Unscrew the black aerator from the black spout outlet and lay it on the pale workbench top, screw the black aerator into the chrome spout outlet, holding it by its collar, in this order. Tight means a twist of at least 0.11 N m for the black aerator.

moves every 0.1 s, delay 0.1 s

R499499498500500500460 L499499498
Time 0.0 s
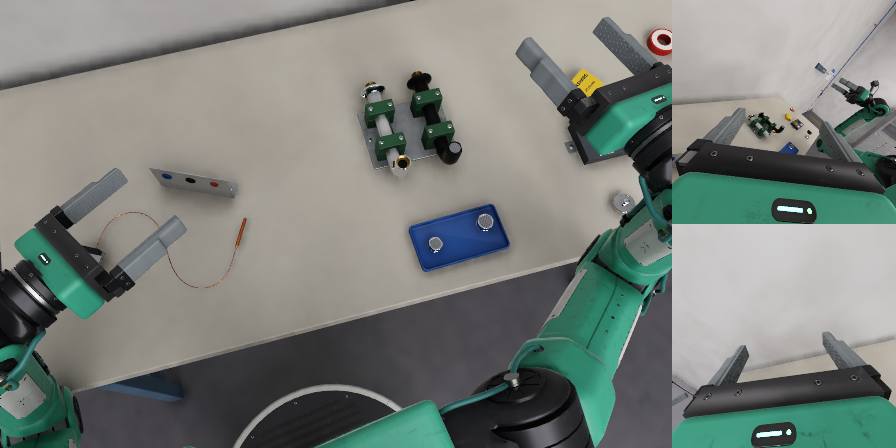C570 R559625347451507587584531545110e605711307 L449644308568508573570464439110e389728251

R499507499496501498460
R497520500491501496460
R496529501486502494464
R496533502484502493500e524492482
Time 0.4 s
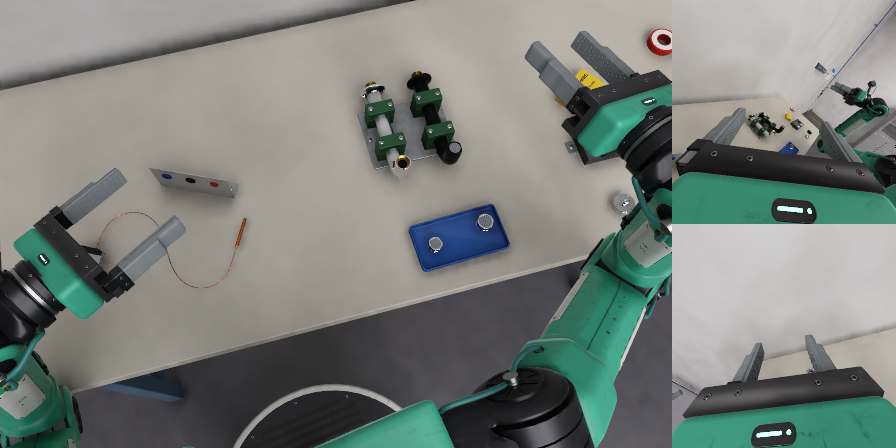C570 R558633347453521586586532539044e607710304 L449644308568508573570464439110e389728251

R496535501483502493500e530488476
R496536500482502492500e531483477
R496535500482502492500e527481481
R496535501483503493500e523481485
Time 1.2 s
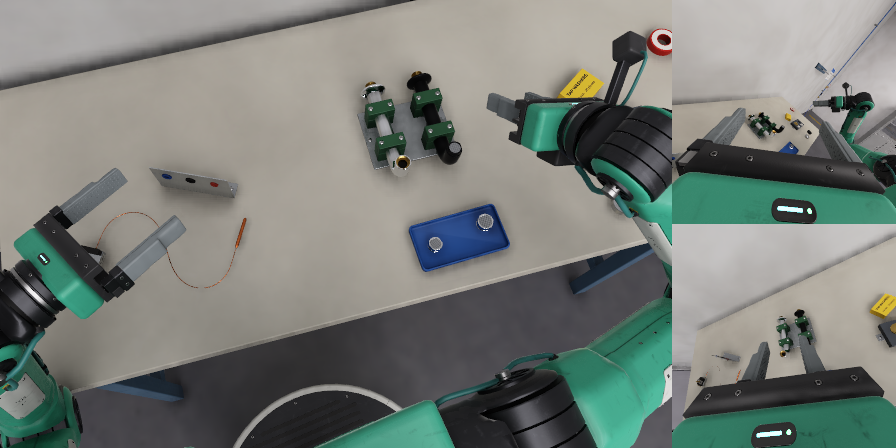C570 R554665349469571564595526517044e629694290 L449644308568508573570464439110e389728251

R497533499482503493500e518464496
R497533498482503493500e517459498
R497533498483502493500
R497533498483502493500
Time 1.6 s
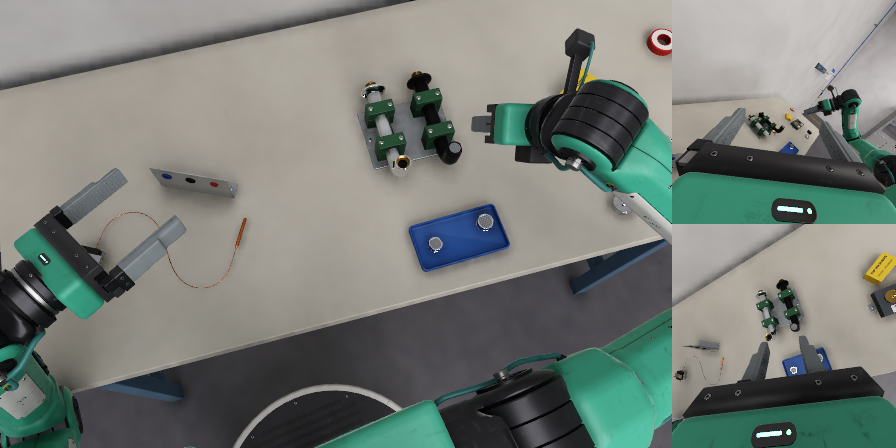C570 R553680350480588543598519507044e635678289 L449644308568508573570464439110e389728251

R497529498484502493500
R498525498486502494500
R500523497488502495500e501408500
R500524497487502494500e486407509
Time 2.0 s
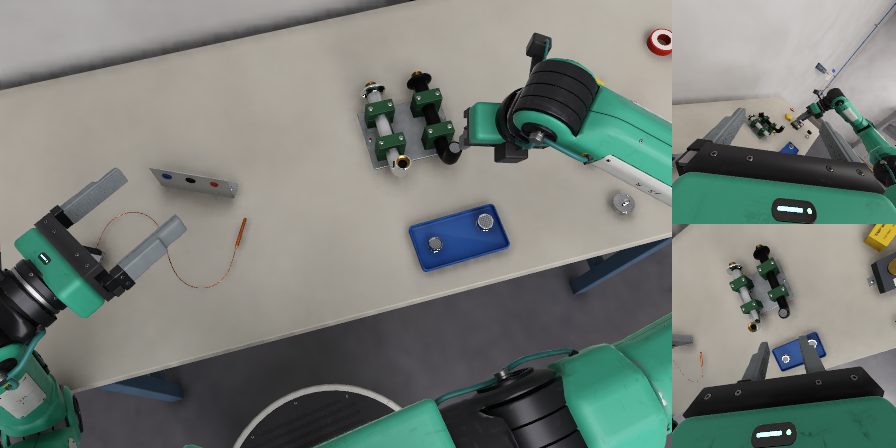C570 R552693350490597523599510501044e638646290 L449644308568508573570464439110e389728251

R497527498485502494500e473423522
R495526499485502495500
R496521499488501496500
R498512498493500497500
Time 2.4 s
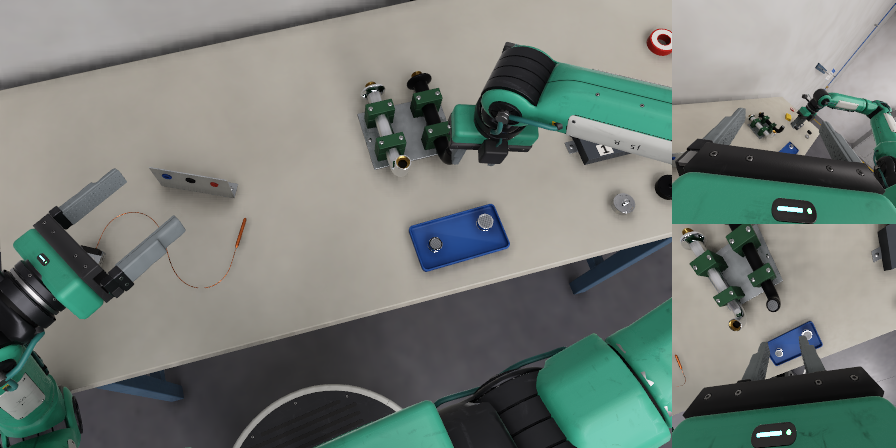C570 R551704349499600502600501497044e626621300 L449644308568508573570464439110e389728251

R499503498498500499500
hold
hold
hold
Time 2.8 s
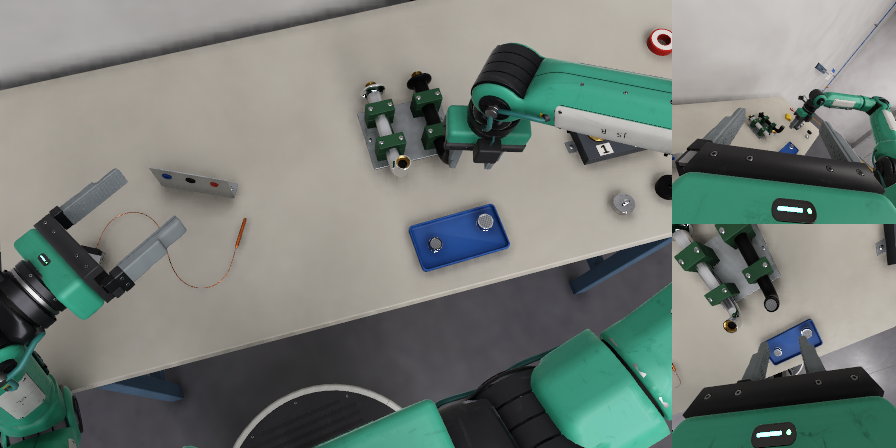C570 R551705349500600500600500497044e625620301 L449644308568508573570464439110e389728251

hold
R500498498
R500498497
hold
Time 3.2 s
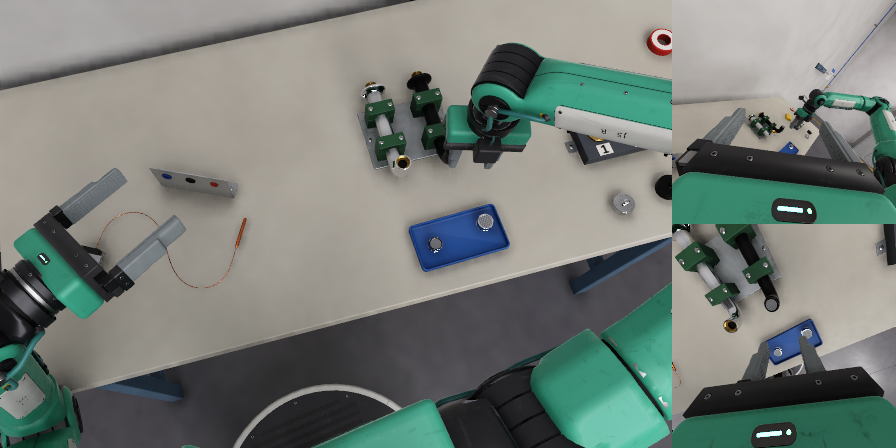C570 R551705349500600500600500497044e625620301 L449644308568508573570464439110e389728251

R499498498
R499498499
hold
R499501502
R498505508
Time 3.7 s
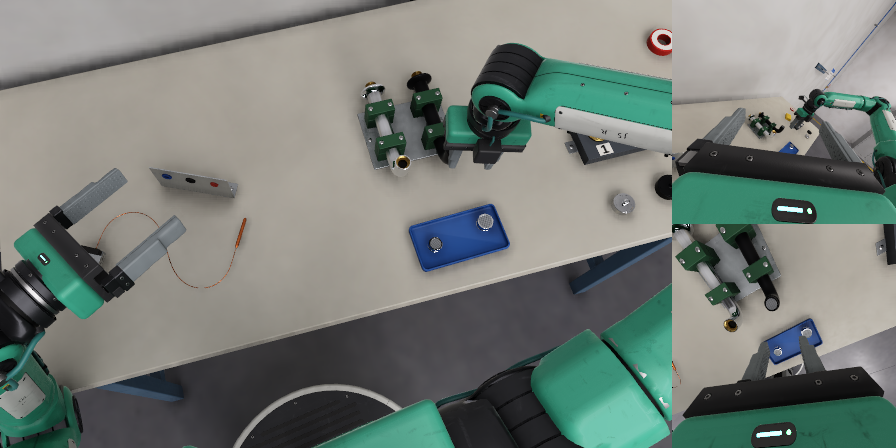C570 R551705350500600500600500497044e625620302 L449644308568508573570464439110e389728251

R496509515500499500500
R495513521
R495516522500499500500
R496517518501498500500
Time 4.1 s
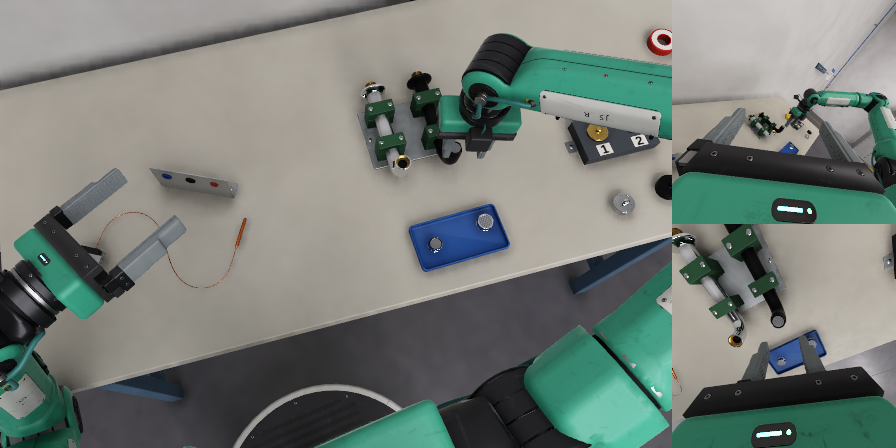C570 R549711358500600499600500498044e618618309 L449644308568508573570464439110e389728251

R497515512
R499512506
R500508502 L500499498
R499503499
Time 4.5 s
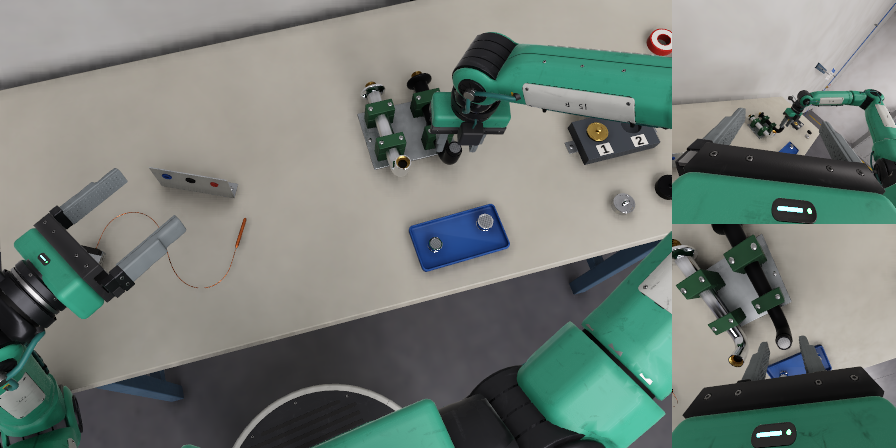C570 R548717362500600500600500499044e614618313 L449644308568508573570464439110e389728251

hold
hold
R500499499
R500500499500500500492
R500501499
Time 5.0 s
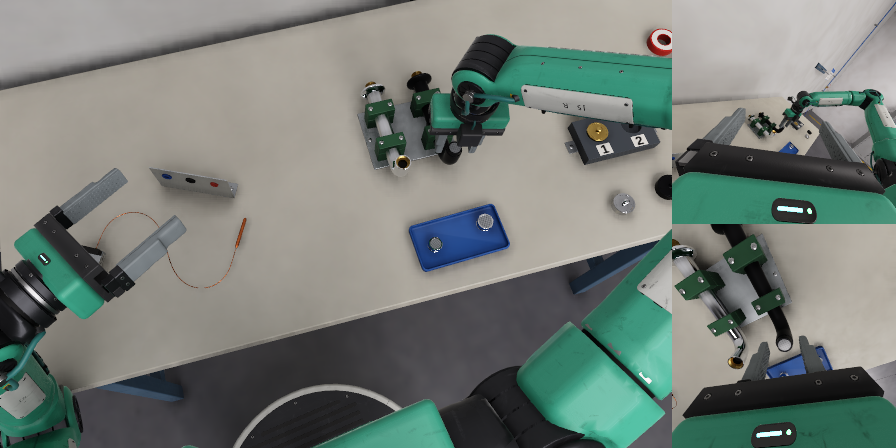C570 R548718362500600500600500499038e614618313 L449644308568508573570464439110e389728251

R500501499
hold
hold
R500498498500500500494
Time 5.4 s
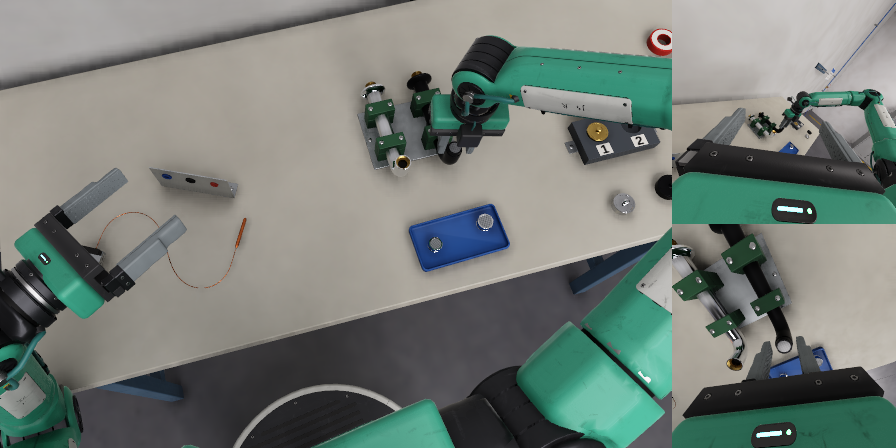C570 R548718362500600500600500499036e614619313 L449644308568508573570464439110e389728251

hold
R499499498500500500484
hold
hold
